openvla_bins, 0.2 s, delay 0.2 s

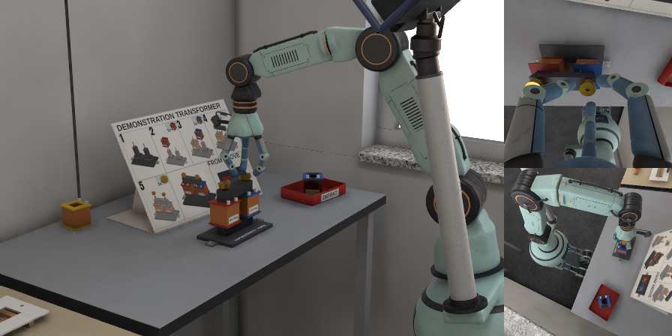R -17 3 2020, 0 96 28, 90 -13 42, 42, tips 0 -30 147, 28 7 146, -22 19 146. Base. Camera 717, -1 -96 -28

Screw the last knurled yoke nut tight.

138 106 117 138 85 127 159 128 128 128 128 128 128 128 128 128 128 128 128
